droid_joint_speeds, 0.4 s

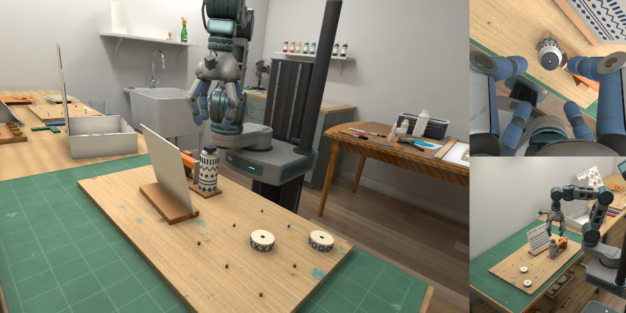R joints 0 -34 -20 115 -1 85 137, 416 136 225, 0 0 -100, -18 -98 -1, 75, tips 0 -47 158, 46 0 158, 0 47 158, -47 0 158. Torso joints 557. Base. Camera 888 626 374, -71 -61 -34, -68 73 10

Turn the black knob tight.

[-0.03, -0.10, -0.23, -0.06, 0.18, 0.30, -0.04, 0.50, 0.000, 0.000, 0.000, 0.000, 0.000, 0.000, 0.000, -0.003, -0.002, 0.000, 0.000, 0.000, -0.002, 0.000, 0.000, 0.000]
